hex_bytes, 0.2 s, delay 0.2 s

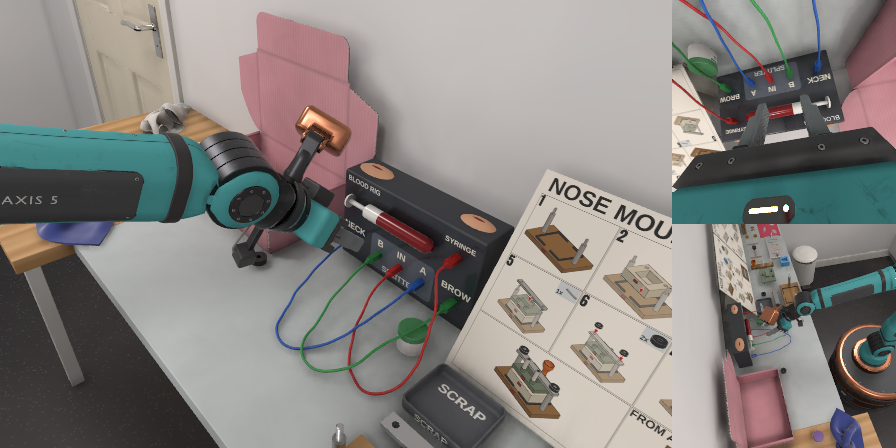R 21 413 583, 56 66 50, -67 0 74, 45. Camera 554, 2 56 83, 100 -3 0

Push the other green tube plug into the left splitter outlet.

8266BC78A80499D7FB730
